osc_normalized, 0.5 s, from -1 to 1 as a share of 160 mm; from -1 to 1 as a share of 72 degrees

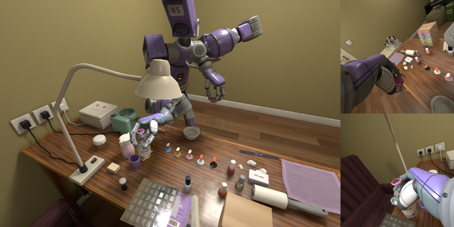R 617 -394 199, 67 -52 -54, -57 -82 8, 19, tips 17 28 122, 24 60 123, 9 65 123, -11 44 55. L 483 -15 247, 8 4 -100, -92 -37 -9, 20, tips 15 -29 124, 24 -64 126, 5 -63 124, -10 -43 56. Camera 1048 -423 590, -80 27 -53, 33 94 -2

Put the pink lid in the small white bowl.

[-0.050, -0.683, -0.143, 0.002, 0.001, -0.201, 0.91, 0.000, 0.000, 0.000, 0.000, 0.000, 0.000, 0.000, 0.000, 0.000, 0.000, 0.000, 0.000, -0.152, -0.282, -0.268, -0.001, -0.035, -0.503, 0.90, 0.000, 0.000, 0.000, 0.000, 0.000, 0.000, 0.000, 0.000, 0.000, 0.000, 0.000, 0.000]
